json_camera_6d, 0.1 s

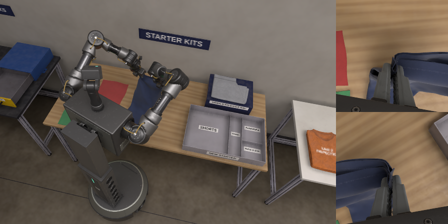R -34 -185 1797, 15 30 94, 85 45 -28, 4. L -206 -277 1852, 15 29 95, 85 45 -27, 7. Base. Camera 1681, 5 -58 -81
{"right": {"position": [-0.034, -0.185, 1.797], "rotation": [0.504, -0.844, 0.184, 0.850, 0.447, -0.279], "gripper": 0.004}, "left": {"position": [-0.206, -0.277, 1.852], "rotation": [0.506, -0.843, 0.182, 0.850, 0.451, -0.272], "gripper": 0.007}, "base": [0.000, 0.000, 0.000]}

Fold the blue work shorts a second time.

{"right": {"position": [-0.021, -0.190, 1.828], "rotation": [0.497, -0.857, 0.135, 0.849, 0.448, -0.280], "gripper": 0.000}, "left": {"position": [-0.193, -0.283, 1.883], "rotation": [0.497, -0.857, 0.135, 0.850, 0.449, -0.276], "gripper": 0.004}, "base": [0.000, 0.000, 0.000]}
